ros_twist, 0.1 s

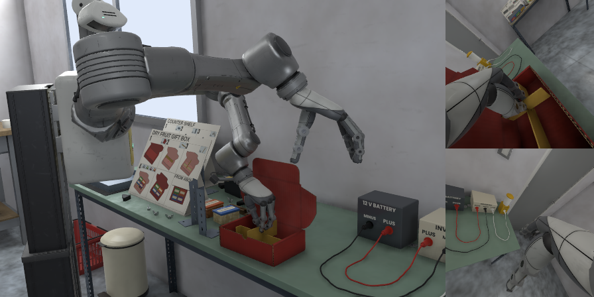R 495 -473 381, 0 0 -100, 94 -34 0, 104, tips 9 -10 133, 25 112 135, 7 113 135, -11 113 131. L 493 -67 74, 11 0 -99, -47 88 -5, 0, tips 17 -43 134, 26 -57 136, 7 -58 135, -11 -47 60. Base. Camera 61 -1326 613, 24 95 -22, 96 -26 -5

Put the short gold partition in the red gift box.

right_twist: {linear: {x: 0.000, y: 0.000, z: 0.000}, angular: {x: 0.00, y: 0.00, z: 0.00}}
right_gripper: {position: 0.104}
right_thumb: {thumb_x: 0.000, thumb_y: 0.000, thumb_z: 0.000}
right_index: {index_x: 0.000, index_y: 0.000, index_z: 0.000}
right_middle: {middle_x: 0.000, middle_y: 0.000, middle_z: 0.000}
right_ring: {ring_x: 0.000, ring_y: 0.000, ring_z: 0.000}
left_twist: {linear: {x: -0.004, y: 0.002, z: -0.011}, angular: {x: 0.00, y: 0.00, z: 0.00}}
left_gripper: {position: 0.000}
left_thumb: {thumb_x: 0.000, thumb_y: 0.000, thumb_z: 0.000}
left_index: {index_x: 0.000, index_y: 0.000, index_z: 0.000}
left_middle: {middle_x: 0.000, middle_y: 0.000, middle_z: 0.000}
left_ring: {ring_x: 0.000, ring_y: 0.000, ring_z: 0.000}
cmd_vel: {linear: {x: 0.000, y: 0.000}, angular: {z: 0.00}}
